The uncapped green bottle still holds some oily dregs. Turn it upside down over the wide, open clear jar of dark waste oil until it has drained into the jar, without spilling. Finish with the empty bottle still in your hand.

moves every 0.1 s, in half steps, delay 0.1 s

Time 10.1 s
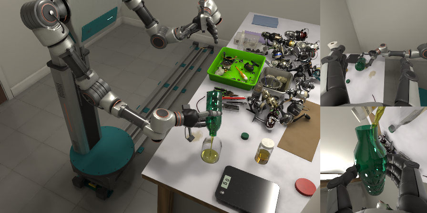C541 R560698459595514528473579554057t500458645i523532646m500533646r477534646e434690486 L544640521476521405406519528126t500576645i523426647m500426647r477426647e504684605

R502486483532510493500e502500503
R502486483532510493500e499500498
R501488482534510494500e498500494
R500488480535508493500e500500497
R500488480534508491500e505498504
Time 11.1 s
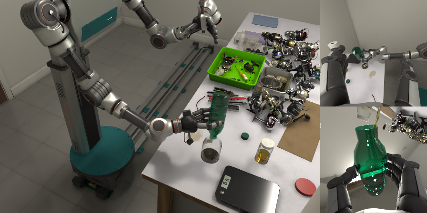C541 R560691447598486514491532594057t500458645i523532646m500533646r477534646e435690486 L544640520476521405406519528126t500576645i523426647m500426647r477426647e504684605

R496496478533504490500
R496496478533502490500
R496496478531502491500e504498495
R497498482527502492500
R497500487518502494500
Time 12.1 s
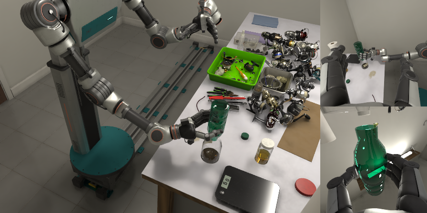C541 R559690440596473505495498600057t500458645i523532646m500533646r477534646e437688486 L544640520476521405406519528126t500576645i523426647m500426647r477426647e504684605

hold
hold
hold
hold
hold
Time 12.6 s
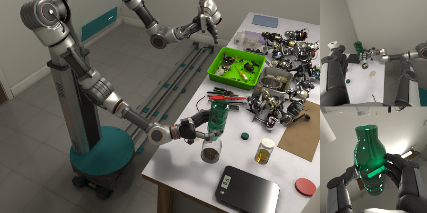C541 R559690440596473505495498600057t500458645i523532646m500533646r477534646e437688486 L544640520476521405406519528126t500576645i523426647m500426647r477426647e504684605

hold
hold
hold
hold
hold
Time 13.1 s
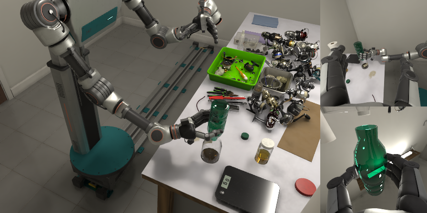C541 R559690440596473505495498600057t500458645i523532646m500533646r477534646e437688486 L544640520476521405406519528126t500576645i523426647m500426647r477426647e504684605

hold
hold
hold
hold
hold
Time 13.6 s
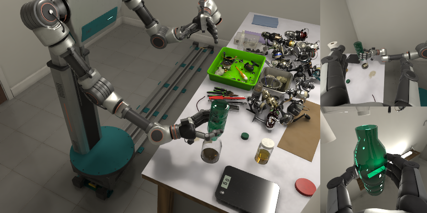C541 R559690440596473505495498600057t500458645i523532646m500533646r477534646e437688486 L544640520476521405406519528126t500576645i523426647m500426647r477426647e504684605

hold
hold
hold
hold
hold
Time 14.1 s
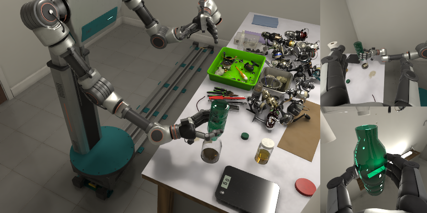C541 R559690440596473505495498600057t500458645i523532646m500533646r477534646e437688486 L544640520476521405406519528126t500576645i523426647m500426647r477426647e504684605

hold
hold
hold
hold
hold
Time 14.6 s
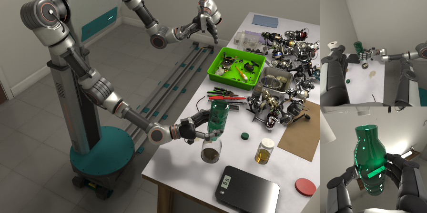C541 R559690440596473505495498600057t500458645i523532646m500533646r477534646e437688486 L544640520476521405406519528126t500576645i523426647m500426647r477426647e504684605

hold
hold
hold
hold
hold
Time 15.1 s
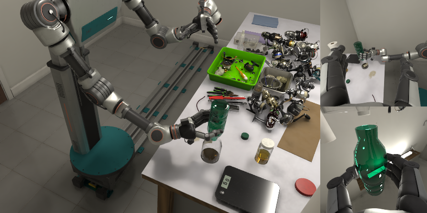C541 R559690440596473505495498600057t500458645i523532646m500533646r477534646e437688486 L544640520476521405406519528126t500576645i523426647m500426647r477426647e504684605

hold
hold
hold
hold
hold
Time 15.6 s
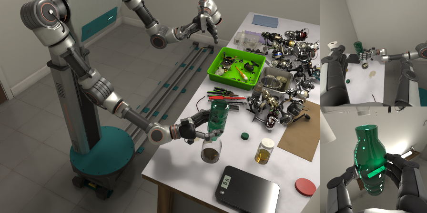C541 R559690440596473505495498600057t500458645i523532646m500533646r477534646e437688486 L544640520476521405406519528126t500576645i523426647m500426647r477426647e504684605

hold
hold
hold
hold
hold
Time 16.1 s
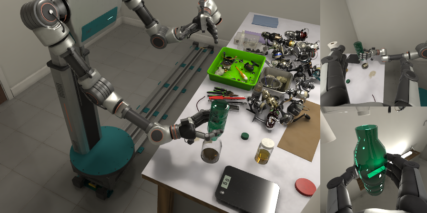C541 R559690440596473505495498600057t500458645i523532646m500533646r477534646e437688486 L544640520476521405406519528126t500576645i523426647m500426647r477426647e504684605

hold
hold
hold
hold
hold
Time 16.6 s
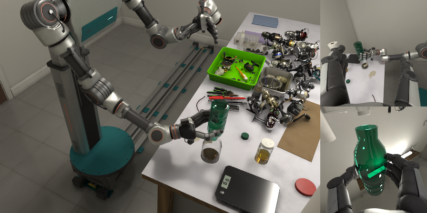C541 R559690440596473505495498600057t500458645i523532646m500533646r477534646e437688486 L544640520476521405406519528126t500576645i523426647m500426647r477426647e504684605

hold
hold
hold
hold
hold
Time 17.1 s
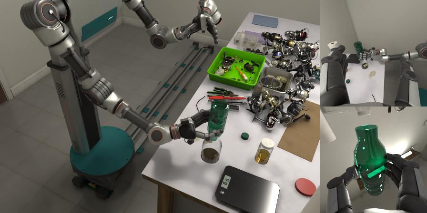C541 R559690440596473505495498600057t500458645i523532646m500533646r477534646e437688486 L544640520476521405406519528126t500576645i523426647m500426647r477426647e504684605

hold
hold
hold
hold
hold
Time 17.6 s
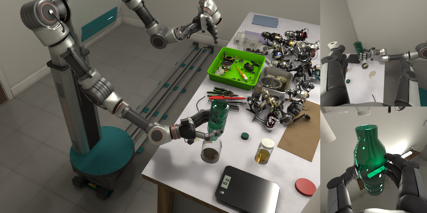C541 R559690440596473505495498600057t500458645i523532646m500533646r477534646e437688486 L544640520476521405406519528126t500576645i523426647m500426647r477426647e504684605

hold
hold
hold
hold
hold
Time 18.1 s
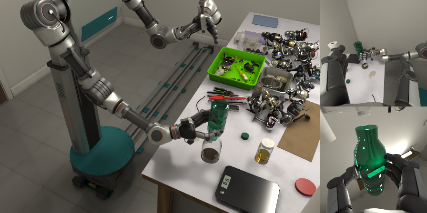C541 R559690440596473505495498600057t500458645i523532646m500533646r477534646e437688486 L544640520476521405406519528126t500576645i523426647m500426647r477426647e504684605

hold
hold
hold
hold
hold
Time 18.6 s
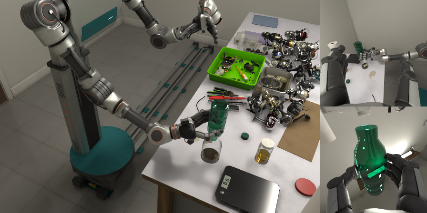C541 R559690440596473505495498600057t500458645i523532646m500533646r477534646e437688486 L544640520476521405406519528126t500576645i523426647m500426647r477426647e504684605

hold
hold
hold
hold
hold
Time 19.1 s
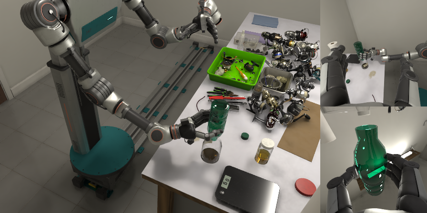C541 R559690440596473505495498600057t500458645i523532646m500533646r477534646e437688486 L544640520476521405406519528126t500576645i523426647m500426647r477426647e504684605

hold
hold
hold
hold
hold
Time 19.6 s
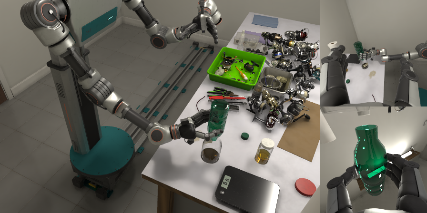C541 R559690440596473505495498600057t500458645i523532646m500533646r477534646e437688486 L544640520476521405406519528126t500576645i523426647m500426647r477426647e504684605

hold
hold
hold
hold
hold
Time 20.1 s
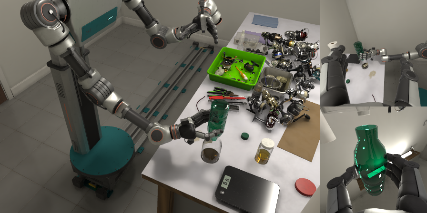C541 R559690440596473505495498600057t500458645i523532646m500533646r477534646e437688486 L544640520476521405406519528126t500576645i523426647m500426647r477426647e504684605

hold
hold
hold
hold
hold
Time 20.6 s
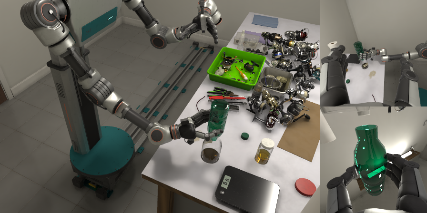C541 R559690440596473505495498600057t500458645i523532646m500533646r477534646e437688486 L544640520476521405406519528126t500576645i523426647m500426647r477426647e504684605

hold
hold
hold
hold
hold
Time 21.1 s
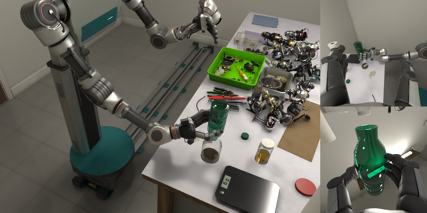C541 R559690440596473505495498600057t500458645i523532646m500533646r477534646e437688486 L544640520476521405406519528126t500576645i523426647m500426647r477426647e504684605

hold
hold
hold
hold
R502500506494500502500
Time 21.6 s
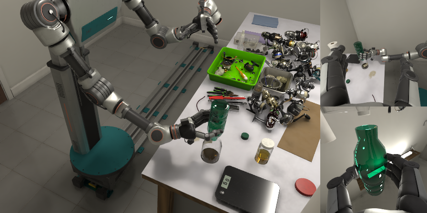C541 R559690440596473505495498600057t500458645i523532646m500533646r477534646e437688486 L544640520476521405406519528126t500576645i523426647m500426647r477426647e504684605

R503500510484500505500
R503500518476498508500
R506502524467498510500
R504502525465496510500
R504504525465496510500
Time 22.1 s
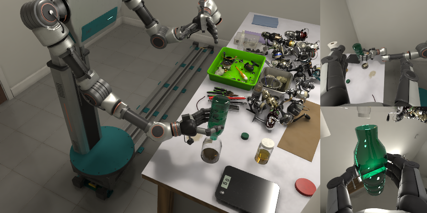C541 R560691445598482512493522597057t500458645i523532646m500533646r477534646e434690484 L544640521476521405406519528126t500576645i523426647m500426647r477426647e504684605

R504506525465496510500
R504508525465494510500
R501508524465494510500
R500510523465492510500
R500512520465492510500
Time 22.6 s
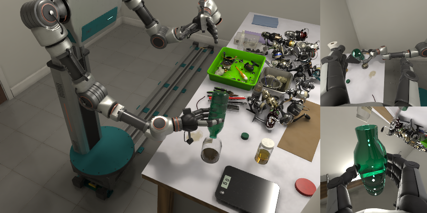C541 R561693452598496520485552584057t500458645i523532646m500533646r477534646e430691479 L544640521476521405406519528126t500576645i523426647m500426647r477426647e504684605

R500512520466492509500
R500512520465490507500
R499512518465490507500e491500479
R496514518465490507500e491500479
R496514518465490507500e490500475
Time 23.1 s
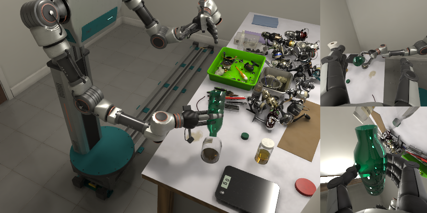C541 R560697458596510527475576560057t500458645i523532646m500533646r477534646e427692473 L544640520476521405406519528126t500576645i523426647m500426647r477426647e504684605

R495512516464488505500e491498472
R494512512465488504500
R493512511465488504500
R493512513465488504500
R492512509467486503500
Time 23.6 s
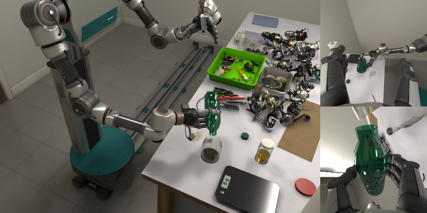C541 R559701461592524531467590529057t500458645i523532646m500533646r477534646e425691466 L544640520476521405406519528126t500576645i523426647m500426647r477426647e504684605

R492510509466486501500
R491508507464486500500
R491504505466488499500
R491502507466488499500
R491500507466486499500
